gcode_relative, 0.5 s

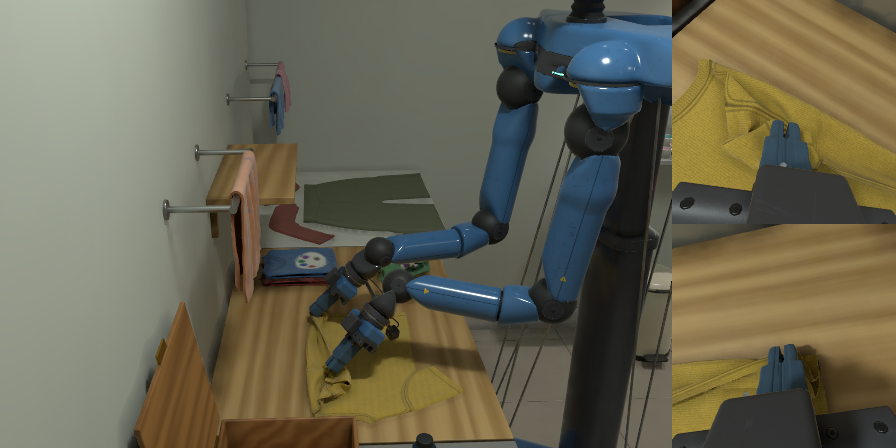R 596 -110 37, 71 -3 -70, -5 -100 0, 3. L 570 154 46, 67 23 -71, 33 -94 1, 3. Base. Camera 663 1422 901, -7 -92 -38, -100 8 -1

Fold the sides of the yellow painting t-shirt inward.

T1 G91 G1 X0.1 Y0.0 Z-0.4 A0.0 B0.0 C0.0 S34.9
T2 G91 G1 X0.1 Y-0.2 Z0.5 A0.0 B0.0 C0.0 S40.3
